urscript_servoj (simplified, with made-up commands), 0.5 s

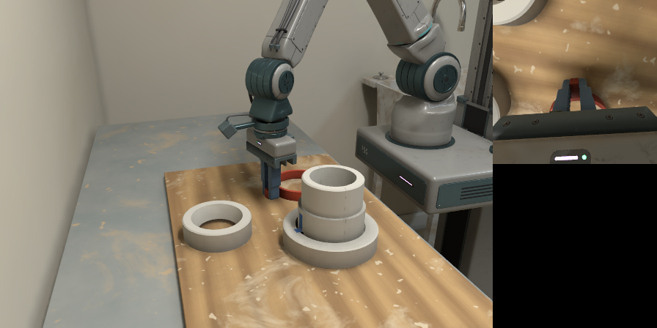R joints -7 31 18 112 -15 39 19, 496 168 27, 0 -1 -100, 27 -96 1, 13. Torso joints 504. Base. Camera 703 919 416, -19 -90 -39, -97 22 -3
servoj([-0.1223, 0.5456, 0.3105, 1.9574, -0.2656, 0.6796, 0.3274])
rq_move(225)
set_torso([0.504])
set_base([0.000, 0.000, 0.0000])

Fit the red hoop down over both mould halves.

servoj([-0.1070, 0.4220, 0.3844, 1.8848, -0.2112, 0.8745, 0.2210])
rq_move(255)
set_base([0.000, 0.000, -0.0001])
